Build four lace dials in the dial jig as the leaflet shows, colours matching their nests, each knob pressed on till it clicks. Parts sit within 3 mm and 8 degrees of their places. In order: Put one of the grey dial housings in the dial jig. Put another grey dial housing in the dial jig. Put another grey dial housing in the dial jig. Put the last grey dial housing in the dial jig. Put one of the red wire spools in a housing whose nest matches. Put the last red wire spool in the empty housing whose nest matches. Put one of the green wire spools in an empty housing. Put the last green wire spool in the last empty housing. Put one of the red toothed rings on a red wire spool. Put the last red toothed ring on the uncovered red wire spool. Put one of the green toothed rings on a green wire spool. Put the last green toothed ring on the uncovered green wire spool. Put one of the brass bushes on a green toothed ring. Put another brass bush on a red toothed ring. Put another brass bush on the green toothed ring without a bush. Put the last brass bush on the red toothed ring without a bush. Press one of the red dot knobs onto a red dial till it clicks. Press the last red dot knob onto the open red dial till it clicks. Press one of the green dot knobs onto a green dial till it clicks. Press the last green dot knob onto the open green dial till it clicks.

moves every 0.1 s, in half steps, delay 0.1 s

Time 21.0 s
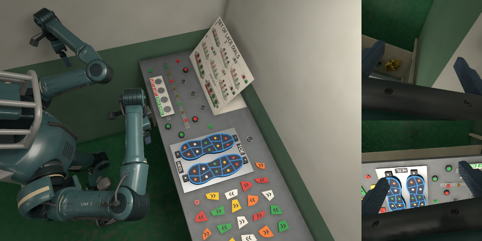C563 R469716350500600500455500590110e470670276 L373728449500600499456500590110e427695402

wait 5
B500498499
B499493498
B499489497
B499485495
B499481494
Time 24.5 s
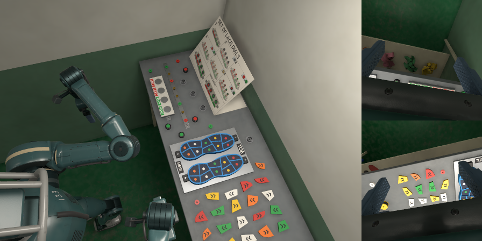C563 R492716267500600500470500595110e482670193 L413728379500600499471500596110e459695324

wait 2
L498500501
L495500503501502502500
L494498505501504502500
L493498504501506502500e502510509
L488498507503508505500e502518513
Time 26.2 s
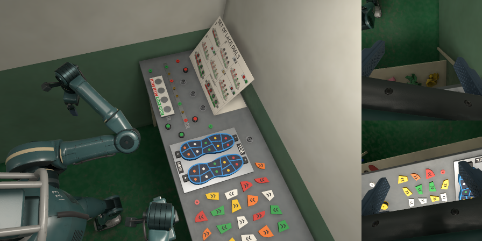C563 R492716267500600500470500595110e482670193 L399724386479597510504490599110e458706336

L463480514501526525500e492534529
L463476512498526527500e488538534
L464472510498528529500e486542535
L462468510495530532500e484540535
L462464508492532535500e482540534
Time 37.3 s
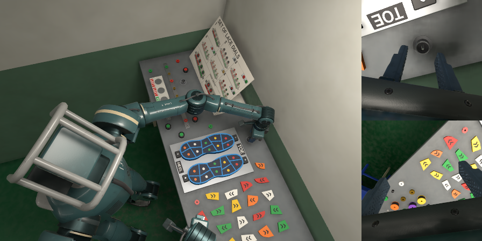C563 R515716254500600500523500597110e468670196 L595779370500600500522500597044e521717383

hold
L502502501500500500493
L502514501
L503530503
L503536505
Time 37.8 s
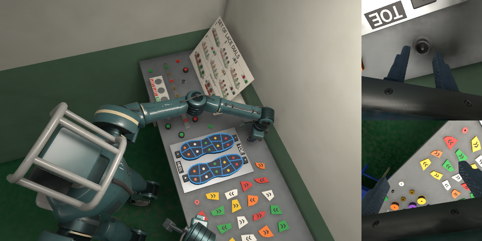C563 R515716254500600500523500597110e468670196 L595781371500600500522500597037e521718382

L501532502
L500524500
L500518500
hold
hold
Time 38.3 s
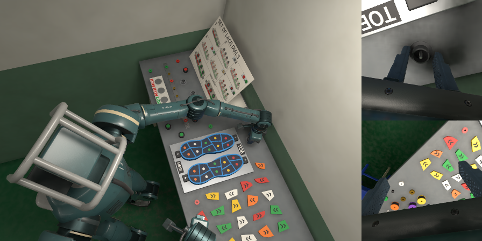C563 R515716254500600500523500597110e468670196 L595788371500600500522500597037e521722379

L501500498500500500485
hold
hold
hold
hold
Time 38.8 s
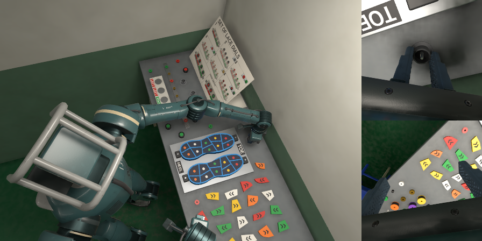C563 R515716254500600500523500597110e468670196 L595788371500600500522500597026e521722379

hold
L500486500
L496468501e493480523
L477450500e481472557
L454440499e468470582
L431448501
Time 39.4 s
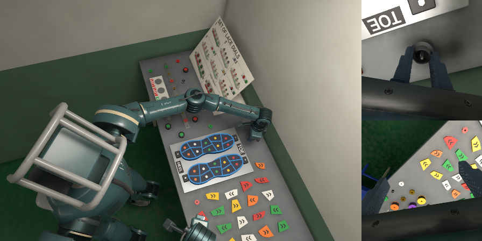C563 R515716254500600500523500597110e468670196 L592780371500600500523499597026e520718385

L413464500
L405480497
L401490496
L401496498
L401500498
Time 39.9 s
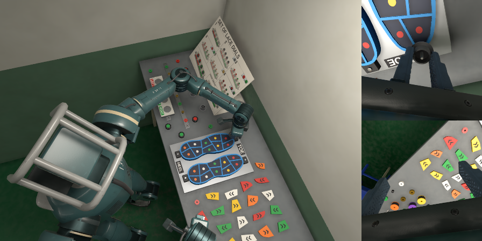C563 R515716254500600500523500597110e468670196 L568772370501600500523499597026e505714408

L399502498
L401504496
L403506497
L403508497500500500500
L405510497
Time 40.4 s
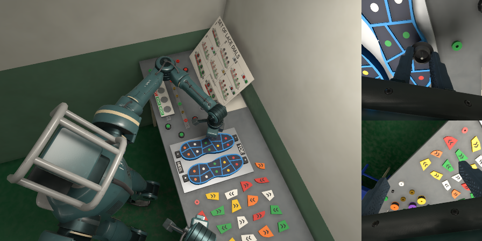C563 R515716254500600500523500597110e468670196 L541773370500600500523500597026e489713422

L411514497
L436512498
L459510498
L481506501
hold
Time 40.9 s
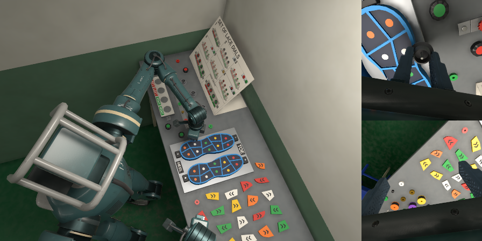C563 R515716254500600500523500597110e468670196 L523776369500600500523500597026e477711428

hold
hold
B499502505
B496508518
L499500502498500499500 B492516536
B489523551
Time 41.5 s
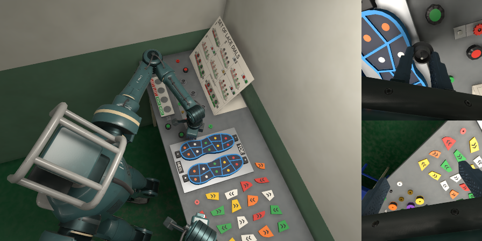C563 R516716257500600500521500598110e470670198 L521776373500600501520499598026e473711431

B487527559
B487527559
L501500498 B489523552
B492517539
B495510522
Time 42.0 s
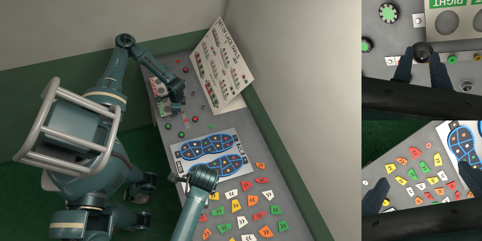C563 R519716292500600500500500600110e487670225 L500776407501600499500501600026e441711453

hold
hold
hold
hold
hold
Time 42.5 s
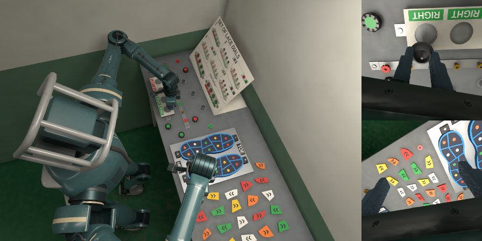C563 R519716298500600500497500600110e489670230 L496776411500600500496500600026e435711456

hold
hold
L491508502
L481518501
L477524502
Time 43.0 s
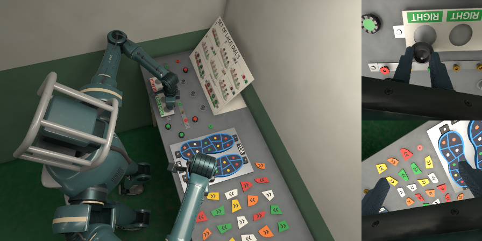C563 R519716298500600500497500600110e489670230 L494777412501600500496500600026e435711456

L479524502
L487522502
L494520500
L498516499
L500514500
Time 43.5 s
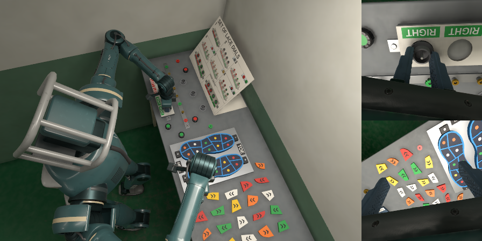C563 R519716298500600500497500600110e489670230 L490783412500600500496500600026e432710456

L500508500
hold
hold
L500500500500500500510
hold
hold
